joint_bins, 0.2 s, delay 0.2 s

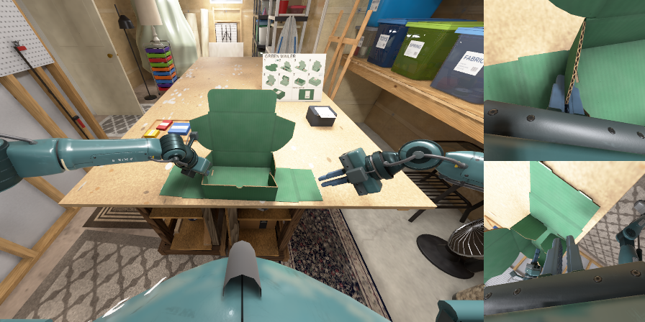R joints 102 80 -115 117 -69 42 -104, 429 -251 94, 30 58 -76, -69 -42 -59, 9. L joints 87 42 -106 101 -115 51 -135, 535 142 18, 41 -21 -89, -42 -91 2, 3. Torso joints 477. Base. Head 0 43. Camera 111 0 471, 73 0 -68, 0 -100 0

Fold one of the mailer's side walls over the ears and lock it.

108 127 130 101 172 132 33 22 123 134 131 126 138 113 117 9 128 128 128 128 128 128
